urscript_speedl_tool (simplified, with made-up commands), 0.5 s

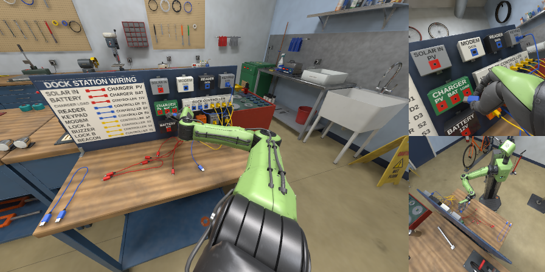R -144 329 642, -63 46 62, 52 -33 78, 2, tips 16 36 124, 18 61 125, 7 45 62, -10 44 56. Base. Head -60 36. Camera 545, 0 58 81, 100 0 0

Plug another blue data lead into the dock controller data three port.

speedl(in_tool([0.002, 0.000, 0.000, 0.00, 0.00, 0.00]), a=5)
rq_move(254)
set_thumb([0.000, 0.000, 0.000])
set_index([0.000, 0.000, 0.000])
set_middle([0.000, 0.000, 0.000])
set_ring([0.000, 0.000, 0.000])
set_base([-0.090, -0.005, 0.225])
set_head([0.00, 0.00])
